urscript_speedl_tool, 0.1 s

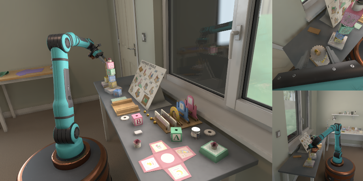R -318 307 1682, 65 74 -18, -26 0 -96, 55. Base. Camera 553, -3 35 94, 100 7 0

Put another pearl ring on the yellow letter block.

speedl(in_tool([-0.119, -0.005, 0.133, 0.00, 0.00, 0.00]), a=5)
rq_move(152)
set_base([0.000, 0.000, 0.00])
